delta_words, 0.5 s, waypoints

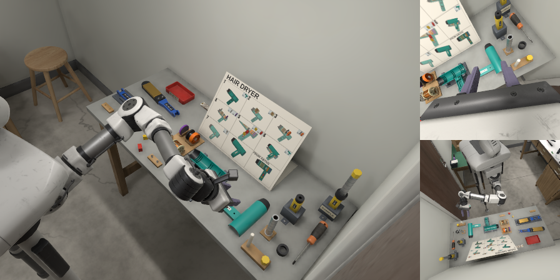R 116 784 478, 59 74 33, 45 4 -89, 47. Base. Camera 1021, 5 75 66, 100 -7 0

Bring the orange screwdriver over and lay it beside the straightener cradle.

R left 1 down 2 near 3 tipnear 2 ccw 3 tipright 1
